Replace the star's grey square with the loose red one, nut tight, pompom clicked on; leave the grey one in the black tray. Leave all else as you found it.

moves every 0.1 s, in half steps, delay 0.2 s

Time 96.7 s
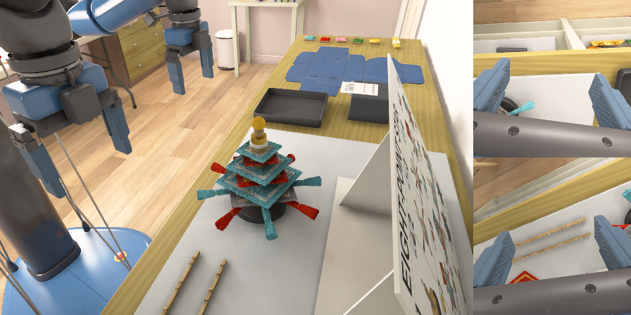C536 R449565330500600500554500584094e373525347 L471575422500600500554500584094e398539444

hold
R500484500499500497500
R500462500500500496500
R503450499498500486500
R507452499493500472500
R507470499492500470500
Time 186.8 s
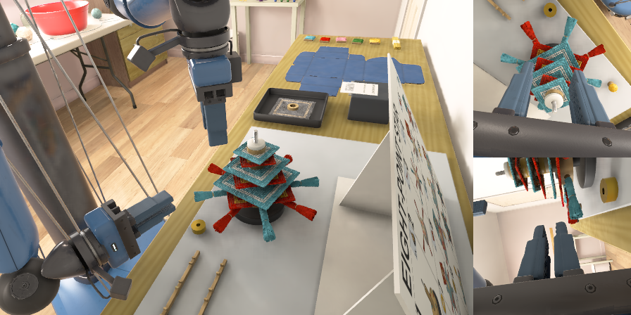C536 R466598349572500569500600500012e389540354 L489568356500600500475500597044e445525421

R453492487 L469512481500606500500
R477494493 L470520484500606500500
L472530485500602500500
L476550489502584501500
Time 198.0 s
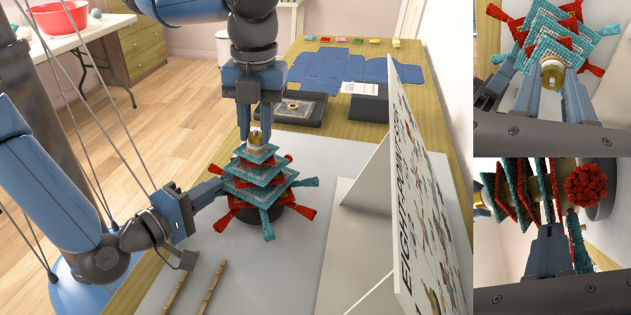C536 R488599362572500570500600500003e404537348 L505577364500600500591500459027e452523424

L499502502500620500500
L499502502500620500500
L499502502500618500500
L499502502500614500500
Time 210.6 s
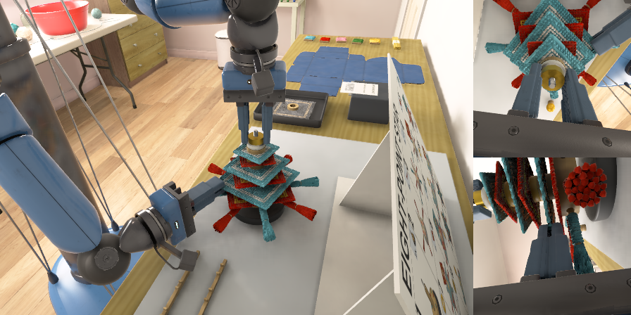C536 R488599362571500570500600500003e404537348 L505577364500600500402500520027e452523424

L499502502500616500500
L499502502500616500500
L499502502500618500500
L499502502500618500500
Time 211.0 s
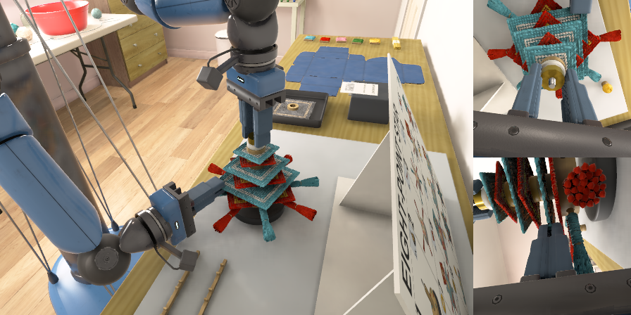C536 R488600362571500570500600500003e404537348 L505577364500600500454500589027e452523424

L499502502500618500500
L499502502500618500500
L499502502500618500500
L499502502500616500500
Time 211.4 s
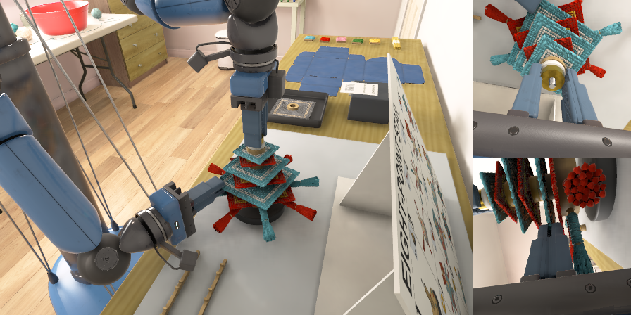C536 R488600362571500570500600500003e404537348 L505577364500600500531500595027e452524424

L499502502500616500500
L499502502500618500500
L499502502500618500500
L499502502500616500500
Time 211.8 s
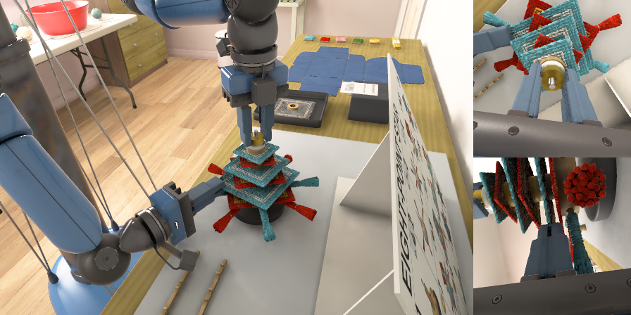C536 R488600362572500570500600500003e404537348 L505577364500600500597500525027e452524424

L499502502500616500500
L499502502500618500500
L499502502500618500500
L499502502500616500500
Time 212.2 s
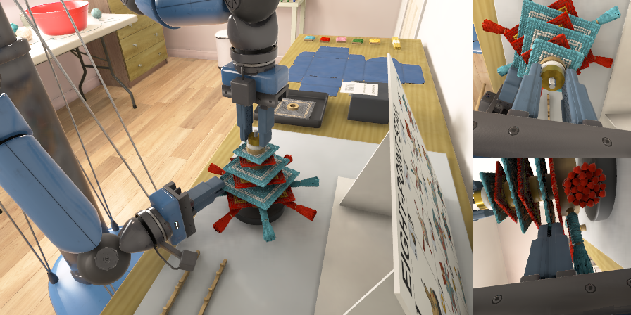C536 R488600362572500570500600500003e404537348 L505577364500600500586500449027e452523424

L499502502500618500500
L499502502500618500500
L499502502500612500500
L499502502500590500500
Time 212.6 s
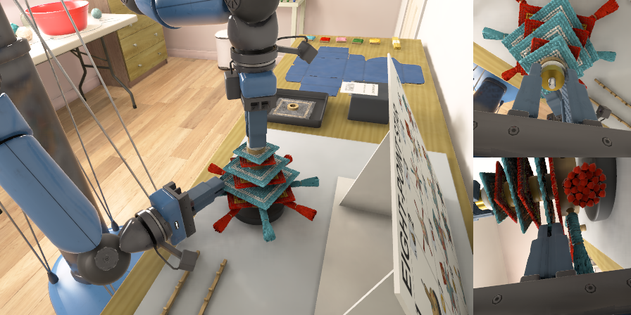C536 R488600362572500570500600500003e404537348 L505578364500600500502500400027e452523424

L499502502500562500511
L499502502500532500500
hold
hold
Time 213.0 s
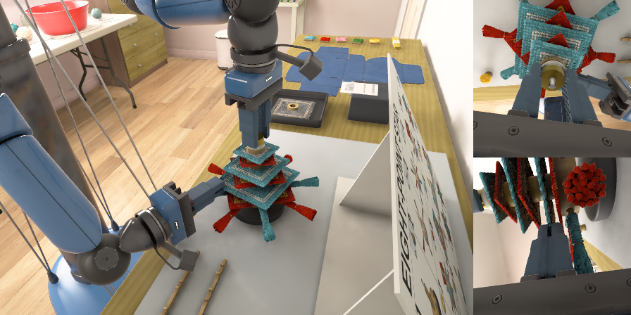C536 R488600362572500570500600500003e404537348 L505578364500600500442500418027e452523424

L500502500500500500500
hold
hold
hold
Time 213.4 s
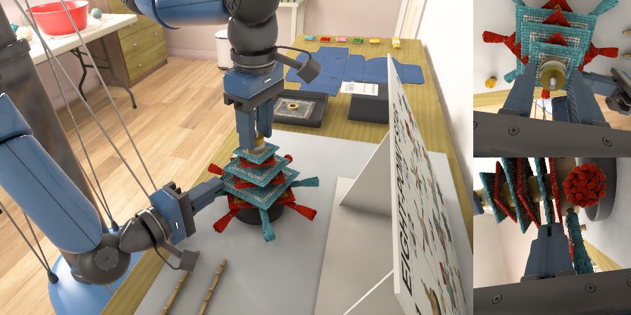C536 R488600362572500570500600500003e404537348 L505578364500600500435500424038e452523424

L499498502500460500500
L499496502500420500500
L500498500500400500500
L500500500500388500500
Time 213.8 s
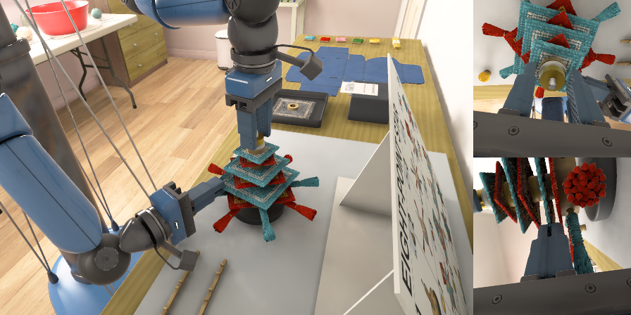C536 R488600362572500570500600500003e404537348 L505578364500600500452500412038e452523424

L500500500500384500500
L500498500500382500500
L500498500500382500500
L500500500500384500500
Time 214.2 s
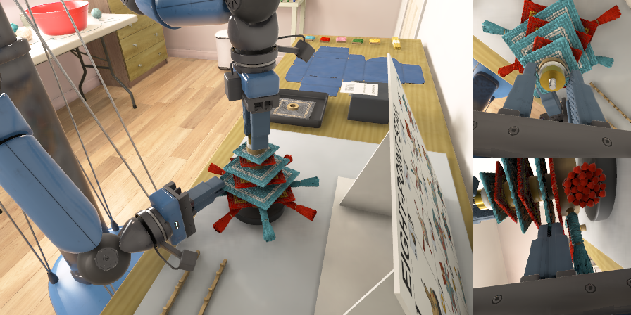C536 R488600362572500570500600500003e404537348 L505578364500600500534500406038e452523424

L500500500500384500500
L499500502500382500500
L497500501500382500500
L498498499502384501500
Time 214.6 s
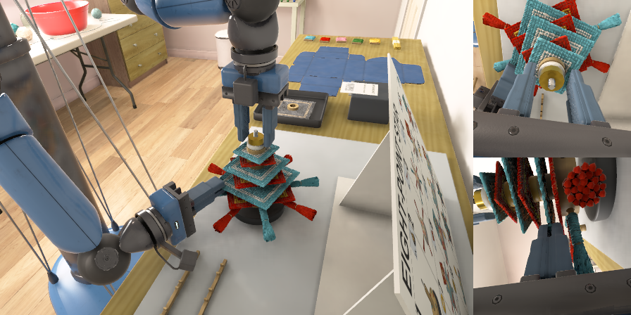C536 R488600362572500570500600500003e404537348 L505578364500600500591500458038e452524424

L500498500500384500500
L500500500500382500500
L500500500500382500500
L500498500500382500500
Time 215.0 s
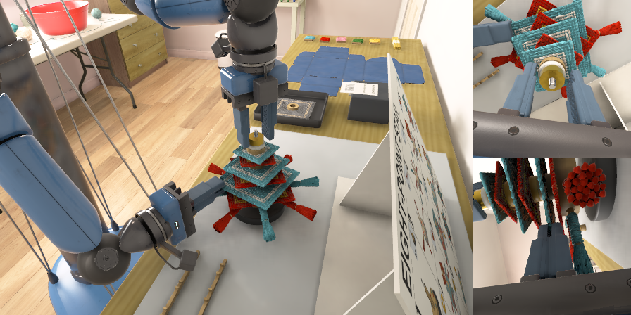C536 R488600362571500570500600500003e404537348 L505577364500600500590500544038e452524424

L500500500500382500500
L500500500500382500500
L500498500500382500500
L499498502500384500500
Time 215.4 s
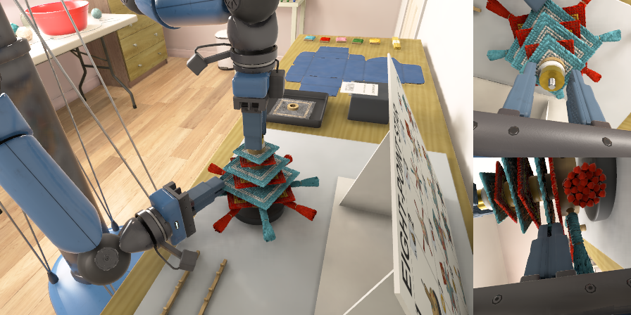C536 R488600362571500570500600500003e404537348 L505578364500600500510500600038e452523424

L499500502500384500500
L500500500500382500500
L500500500500382500500
L500500500500382500500
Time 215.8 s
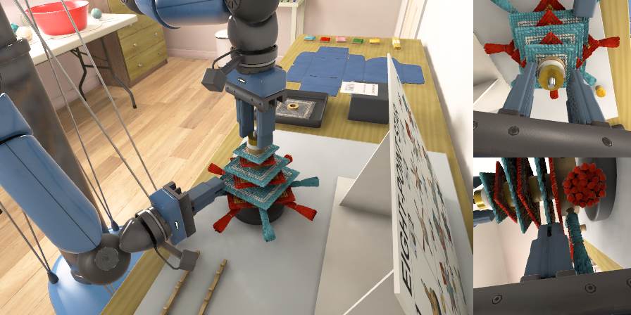C536 R488600362572500570500600500003e404537348 L505578364500600500429499570038e452523424

L500500500500382500500
L500498500501388498500
L500498500501410498500
L498500499500438500462
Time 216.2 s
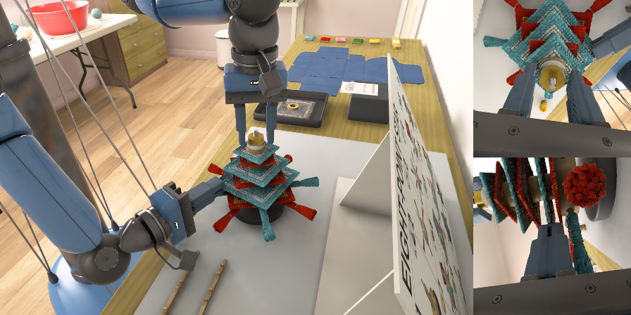C536 R488600362571500570500600500003e404537348 L505578364499600500400499499038e452523424

L499500502500468500500
hold
L500500500
hold
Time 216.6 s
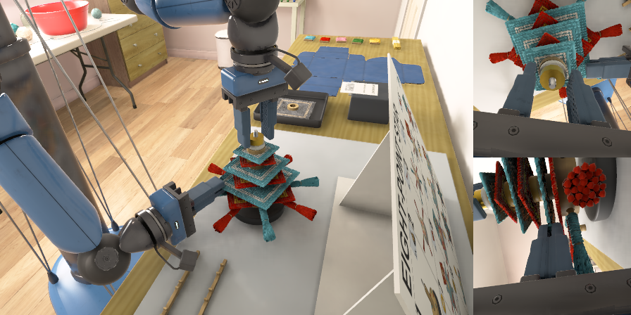C536 R488600362571500570500600500003e404537348 L505578364500600500413500451032e452523424

hold
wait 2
L500500500500538500500
L500500500500578500500
L500502500500600500500
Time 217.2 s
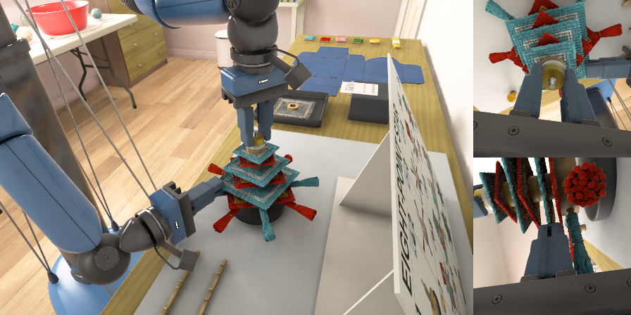C536 R488600362572500570500600500003e404537348 L505578364500600500413500451025e452523424

L500502500500610500500
L500502500500612500500
L500502500500612500500
L500502500500608500500
